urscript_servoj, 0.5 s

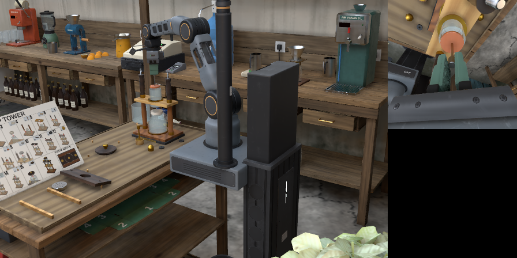R joints 18 26 76 1 77 125, 545 -156 339, 1 1 -100, 61 -80 0, 11. Torso joints 575. Base. Camera -904 1451 833, 57 -75 -34, -80 -60 -4
servoj([0.3142, 0.4590, 1.3282, 0.0094, 1.3444, 2.1745])
rq_move(224)
set_torso([0.575])
set_base([0.000, 0.000, 0.0000])

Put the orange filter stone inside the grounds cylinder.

servoj([0.3185, 0.4581, 1.3684, 0.0153, 1.2964, 2.1680])
rq_move(255)
set_base([0.000, 0.000, -0.0001])
